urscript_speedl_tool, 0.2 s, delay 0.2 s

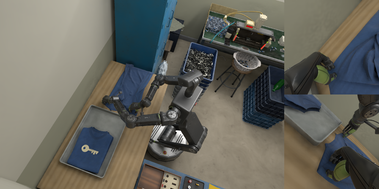R 70 1673 855, 0 100 0, -98 0 20, 26, tips 15 26 124, 21 67 125, 4 67 125, -13 68 122, -27 70 109. L -183 1673 947, -1 100 1, 80 1 -61, 13, tips 16 -33 124, 21 -61 125, 4 -62 125, -13 -57 121, -28 -59 110. Base. Camera 2490, 8 84 53, 100 -9 0

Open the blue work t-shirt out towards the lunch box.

speedl(in_tool([0.000, 0.000, 0.000, 0.00, 0.00, 0.00]), a=5) # right
rq_move(208) # right
set_thumb([-0.001, 0.041, -0.013]) # right
set_index([0.000, -0.019, -0.009]) # right
set_middle([0.000, -0.014, -0.003]) # right
set_ring([0.000, -0.015, 0.000]) # right
set_little([0.000, -0.015, 0.000]) # right
speedl(in_tool([0.000, 0.000, 0.000, 0.00, 0.00, 0.00]), a=5) # left
rq_move(215) # left
set_thumb([0.000, 0.000, 0.000]) # left
set_index([0.000, 0.000, 0.000]) # left
set_middle([0.000, 0.000, 0.000]) # left
set_ring([0.000, 0.000, 0.000]) # left
set_little([0.000, 0.000, 0.000]) # left
set_base([0.000, 0.000, 0.00])
